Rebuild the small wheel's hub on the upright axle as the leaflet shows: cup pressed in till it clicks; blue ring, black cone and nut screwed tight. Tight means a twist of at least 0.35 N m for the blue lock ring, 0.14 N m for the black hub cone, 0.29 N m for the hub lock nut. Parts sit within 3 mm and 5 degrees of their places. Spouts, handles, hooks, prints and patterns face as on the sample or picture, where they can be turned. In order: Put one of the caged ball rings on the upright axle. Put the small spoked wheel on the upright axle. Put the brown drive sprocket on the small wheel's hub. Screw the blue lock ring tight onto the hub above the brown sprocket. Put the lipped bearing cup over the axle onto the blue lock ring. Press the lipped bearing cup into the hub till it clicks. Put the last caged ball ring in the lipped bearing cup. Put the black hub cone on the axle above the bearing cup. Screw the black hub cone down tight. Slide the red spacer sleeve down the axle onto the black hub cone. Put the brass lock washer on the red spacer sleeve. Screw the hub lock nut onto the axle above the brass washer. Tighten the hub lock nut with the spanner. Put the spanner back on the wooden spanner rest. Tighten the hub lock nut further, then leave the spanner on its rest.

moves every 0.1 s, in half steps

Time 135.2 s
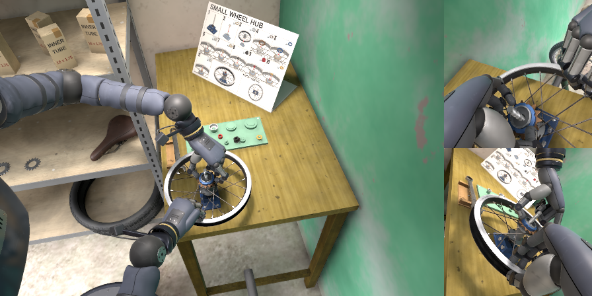C551 R465704360513594532535466587009t515534624i521558626m504558625r487558621l472554609e439673244 L479700387489598483411498547027t529482608i517424608m506455563r490457556l478459551e388645428

L499500502t489506499m500501506r500501503l500501503
R498500500 Lt493502499m500500506r500502506l501502506
Lt493498499m500500506r500501504
Lt496498499m500500505l500500503
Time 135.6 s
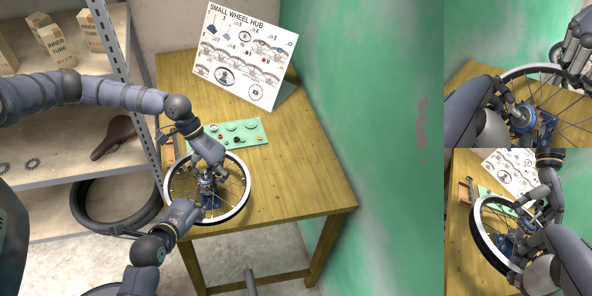C551 R465704360513594532535466587009t515534624i521558626m504558625r487558621l472554609e439673244 L479701388489598483412498547032t520486608i516421608m506456570r490459562l479461557e388645429

Lm500501504r500500502l500500502
L502500500t498499500i500501500r500500502l500500502
Lt499500500m500500501r500500502
Lr500500502
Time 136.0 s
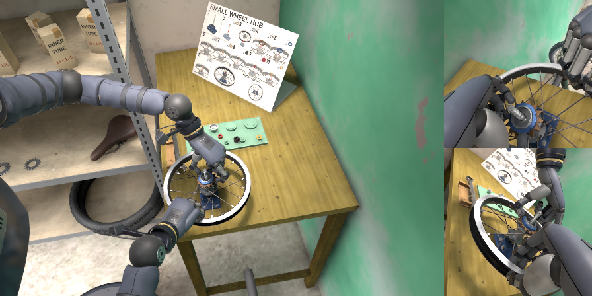C551 R465704360512594532535466587009t515534624i521558626m504558625r487558621l472554609e439673244 L479701388489598483412498547030t516484607i516422608m506456574r490459565l479461559e388645428

R500500500
hold
L498498500500490500500
L495492497500456500500e465526483
L491488496500426502500e443560460
